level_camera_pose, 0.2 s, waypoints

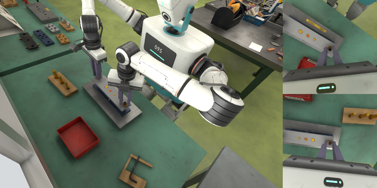R -159 536 554, 0 100 0, -68 0 73, 22. L -8 536 395, 0 100 0, 99 0 -12, 22. Base. Camera 647, 9 76 64, 99 -12 0
R460634389500600500432500573022 L498634349500600500599500488022 B500500500

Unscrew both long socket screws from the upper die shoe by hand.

R460634389500600500476500597022 L498634349500600499581500441022
